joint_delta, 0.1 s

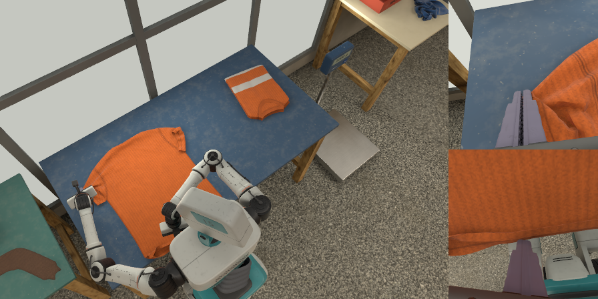R joints 85 2 -92 111 -83 80 128, 211 84 17, -26 10 -96, -34 -94 0, 0. L joints 56 36 -41 70 -138 64 18, 729 334 30, 66 -2 -75, -3 -100 0, 2. Torso joints 271. Base. Camera -229 217 1684, 37 -32 -87, -62 -79 3

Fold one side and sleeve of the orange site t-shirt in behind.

R495497504486503494502501 L500500500500500500500498 B500500500
